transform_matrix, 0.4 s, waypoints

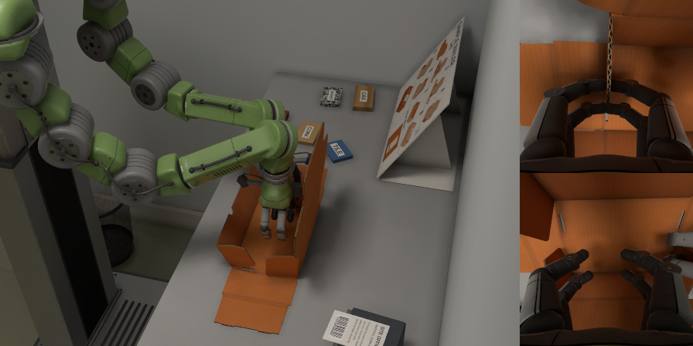R 528 -32 72, 1 0 -100, -4 100 0, 44, tips 19 -32 144, 18 28 142, -18 31 146, -18 -29 143. L 515 112 21, 21 1 -98, 4 -100 0, 0, tips 19 8 130, 18 -6 131, -18 -5 130, -18 4 129. Base. Camera 876 -1179 1253, -24 72 -65, 96 29 -4
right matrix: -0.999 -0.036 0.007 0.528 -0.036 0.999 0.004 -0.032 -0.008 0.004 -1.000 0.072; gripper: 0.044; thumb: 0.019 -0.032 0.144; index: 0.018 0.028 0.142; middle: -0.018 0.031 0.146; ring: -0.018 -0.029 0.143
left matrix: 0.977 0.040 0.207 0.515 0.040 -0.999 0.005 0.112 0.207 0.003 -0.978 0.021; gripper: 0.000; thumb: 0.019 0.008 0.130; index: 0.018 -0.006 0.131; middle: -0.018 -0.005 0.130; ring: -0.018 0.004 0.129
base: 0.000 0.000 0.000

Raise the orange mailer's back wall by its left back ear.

right matrix: -0.999 -0.036 0.001 0.517 -0.036 0.999 0.001 -0.096 -0.001 0.001 -1.000 0.104; gripper: 0.043; thumb: 0.019 -0.029 0.131; index: 0.018 0.027 0.131; middle: -0.018 0.028 0.131; ring: -0.018 -0.027 0.131
left matrix: 0.980 0.040 0.193 0.512 0.040 -0.999 0.005 0.113 0.193 0.003 -0.981 0.016; thumb: 0.019 -0.011 0.115; index: 0.018 0.024 0.102; middle: -0.018 0.023 0.105; ring: -0.018 -0.024 0.105
